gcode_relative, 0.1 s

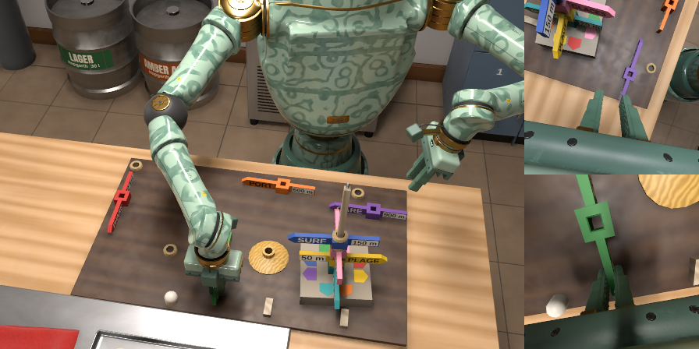R 604 -338 809, 1 0 -100, 24 97 0, 9. L 483 94 980, -5 -34 -94, -99 15 0, 24. Base. Camera 1270 -294 1890, -67 6 -74, 9 100 -1

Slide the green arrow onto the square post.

T1 G91 G1 X-0.6 Y1.7 Z12.0 A0.0 B0.0 C1.0 S0.1
